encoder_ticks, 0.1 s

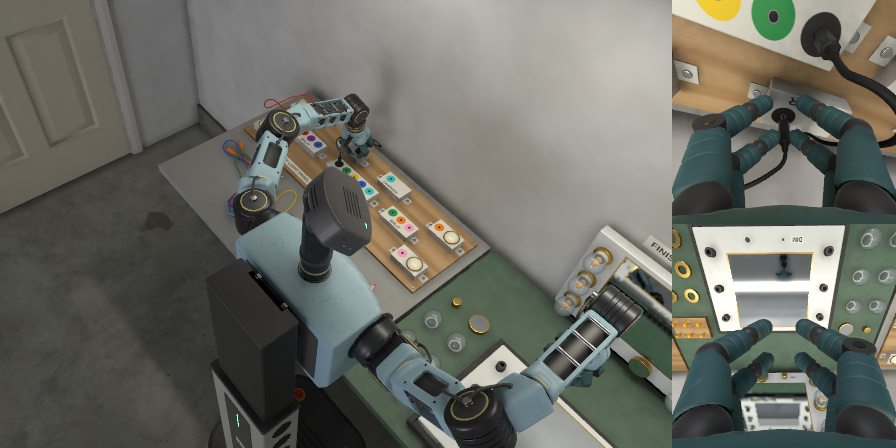R joints 24 133 -11 101 -48 98 90, 322 -458 389, 0 0 -100, 0 100 0, 20, tips 19 -18 131, 19 18 131, -19 18 131, -19 -18 131. L joints 93 48 -117 52 101 -57 -66, 624 460 67, 26 9 -96, -33 94 0, 19, tips 19 18 131, 19 -18 131, -19 -11 128, -19 12 129. Torso joints 681. Base. Camera -430 -520 1500, 44 43 -79, 76 -64 7
2319,3564,1920,3198,1506,3163,3077,20,19,-18,131,19,18,131,-19,18,131,-19,-18,131,3103,2591,722,2645,3192,1396,1292,19,19,18,131,19,-18,131,-19,-11,128,-19,12,129,681,0,0,2048

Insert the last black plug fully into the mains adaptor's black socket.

2316,3565,1922,3197,1506,3163,3078,20,19,-18,131,19,19,131,-19,19,131,-19,-19,131,3091,2586,723,2635,3194,1404,1289,20,19,18,131,19,-19,131,-19,3,122,-19,-3,122,681,0,0,2048
